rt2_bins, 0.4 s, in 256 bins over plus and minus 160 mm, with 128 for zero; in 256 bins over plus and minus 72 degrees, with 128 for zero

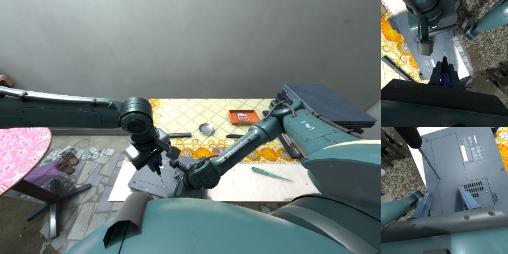R 316 -34 39, 33 47 -82, 82 -57 1, 66. L 340 6 191, 0 0 -100, -46 89 0, 17. Base. Head -20 45. Camera 105 -28 573, 67 -24 -71, -34 -94 0

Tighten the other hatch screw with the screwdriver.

0 128 128 128 128 128 128 103 126 129 127 128 128 218 255 128 128 128 128 128
